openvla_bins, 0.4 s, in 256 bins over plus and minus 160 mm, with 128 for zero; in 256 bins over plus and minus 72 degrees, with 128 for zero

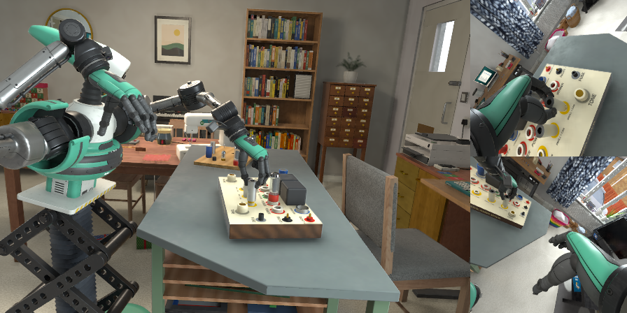R -238 -52 763, -4 97 24, 99 8 -13, 96, tips 15 -12 123, 21 106 124, 4 106 125, -13 107 122, -28 104 102. L 51 76 1017, -1 97 26, -88 -13 46, 18, tips 15 -30 124, 23 -65 125, 6 -62 125, -10 -43 56, -22 -42 51. Base. Camera 433, 5 -97 -24

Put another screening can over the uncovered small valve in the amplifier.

128 128 128 128 128 128 255 128 128 128 128 128 128 128 128 128 128 128 128 128 128 128 128 131 129 128 128 128 8 128 128 128 128 128 128 128 128 128 128 128 128 128 128 128 128 128 128
